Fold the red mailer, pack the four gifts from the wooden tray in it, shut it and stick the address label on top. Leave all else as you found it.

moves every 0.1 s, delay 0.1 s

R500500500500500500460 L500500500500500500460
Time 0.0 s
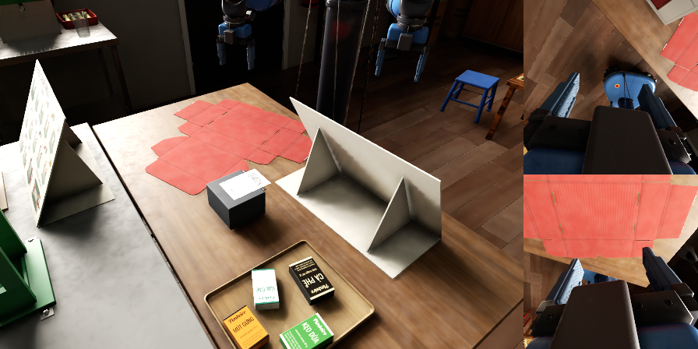C539 R475619541500600500408500539094e505576613 L591606488500600500408500539094e608572562

R500500500500500500460 L498503512497497501460
R500499500500500500460 L494508530492493502460
R500499501 L491511543488490503500
R500499502500500500460 L491511546487489503460
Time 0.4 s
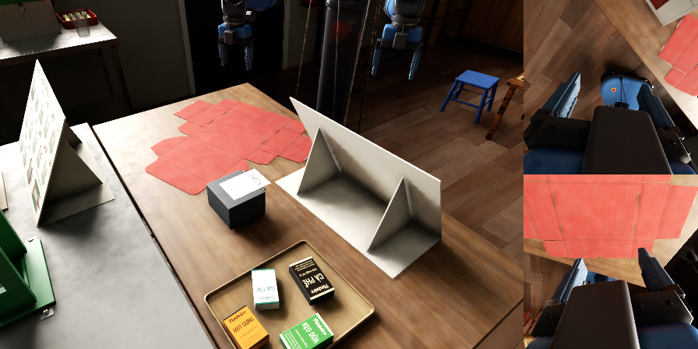C539 R474619541500600500408500539068e505576613 L588609498498599489405501530076e611579577

R501499502500500500460 L492511546488490503460
R501500501500500500460 L491512544488490503460
R500500499500500500461 L491512543488489503460
R500500499 L492512543489489503467
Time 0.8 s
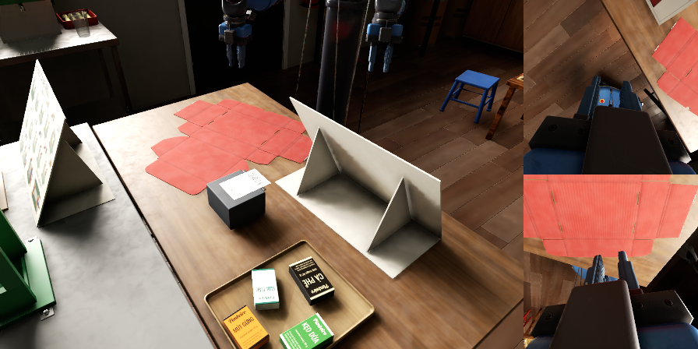C539 R475619541500600500408500539017e505576613 L585613516497596472401502516026e615584597

L495508531492493503500
L498504514496497502500
hold
hold
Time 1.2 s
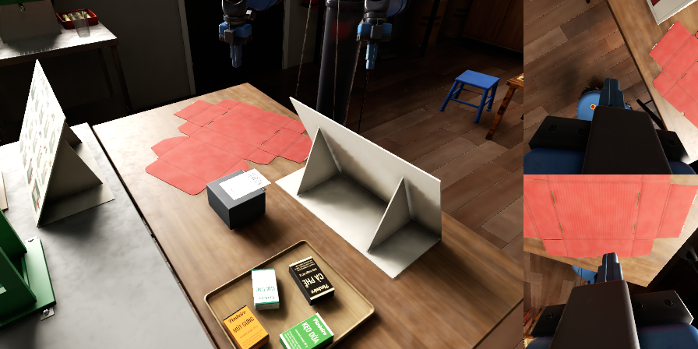C539 R475619541500600500408500539000e505576613 L583616527497593462400500507000e624584615

hold
hold
B501500499
B504503493
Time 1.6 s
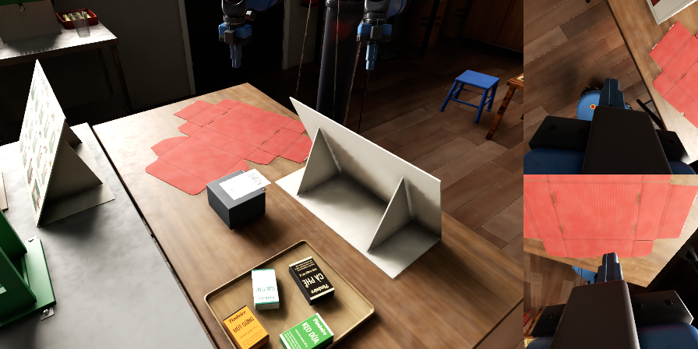C539 R475619541500600500408500539000e505576613 L583616526497593463400500507000e624584614

B509507483
L500500499 B515512472
B522517462
B527520453
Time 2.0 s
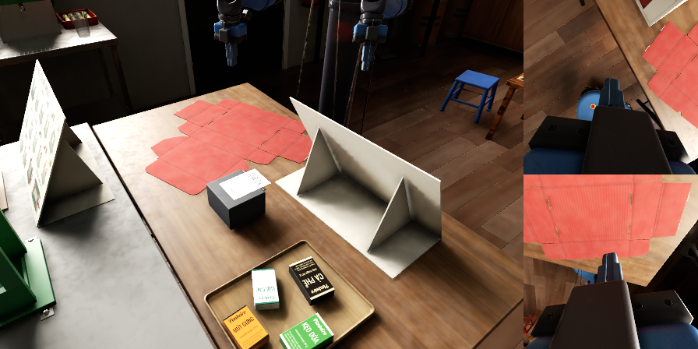C539 R468619543500600500411500546000e505576612 L575616520494593463401500515000e623584603

B531523446
B534524441
B536525438
B536525437
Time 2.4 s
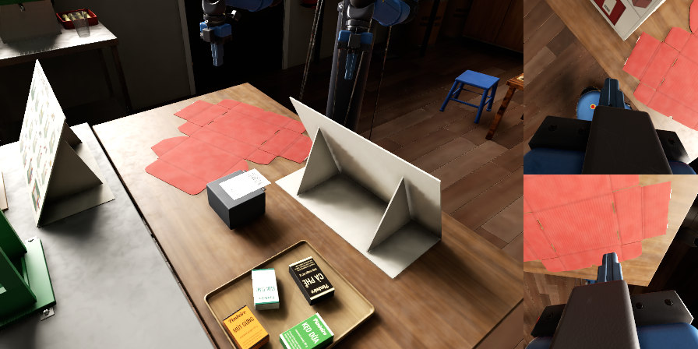C539 R457619545500600500420500559000e503576608 L559616505488593464405499530000e620584585

B535525438
B533524441
B531522446
B527520452
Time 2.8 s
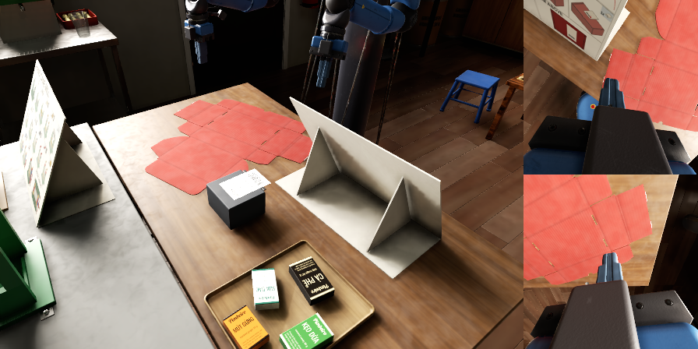C539 R442619551500600500434500575000e500576604 L533616492481593468413500549000e608584554

B522516461
B516512471
B509508482
B503503493
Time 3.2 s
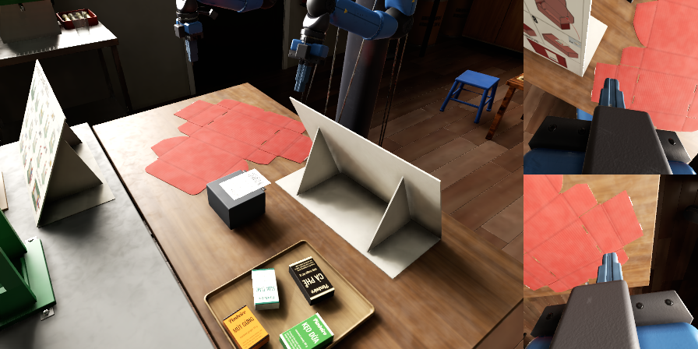C539 R436619554500600500440500580000e499576602 L521616487479593470418500557000e602584543

hold
hold
hold
hold
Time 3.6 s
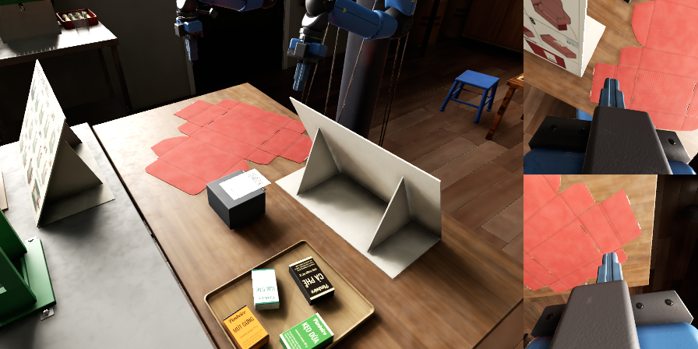C539 R436619556500600500441500581000e499576602 L522616488478593469418500557000e601584542

hold
hold
hold
hold
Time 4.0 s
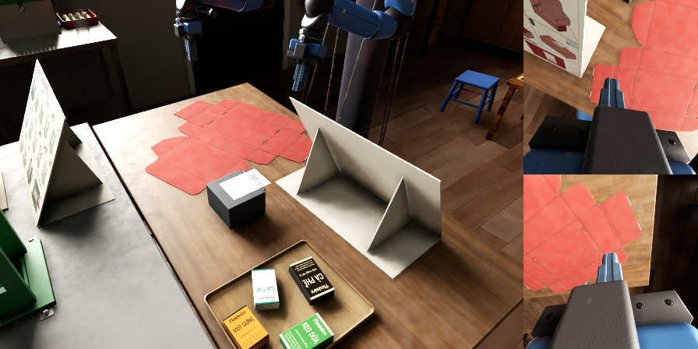C539 R435619555500600500441500581000e499576602 L521616487478593470418500557000e601584542

hold
R500502500 L500502500
R500509500e500509500 L500509500e500509500
R500517500e500518500 L500517500e500518500
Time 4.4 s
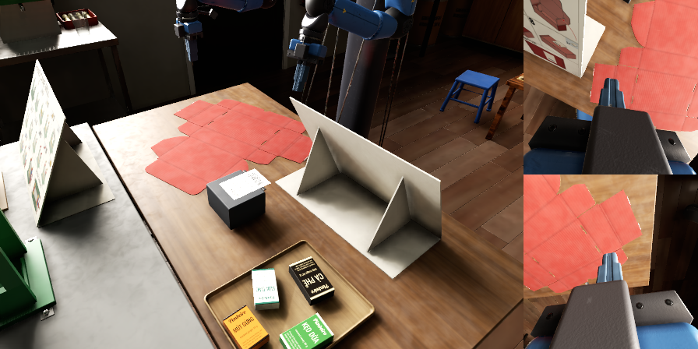C539 R436620555500600500441500581000e499576602 L521617487478593469418500557000e601584542

R500523500e500522500 L500523500e500522500
R500524500e500521500 L500524500e501521500
R500523500e501521500 L500523500e501521500
R500518500e500520500 L500518500e499521500
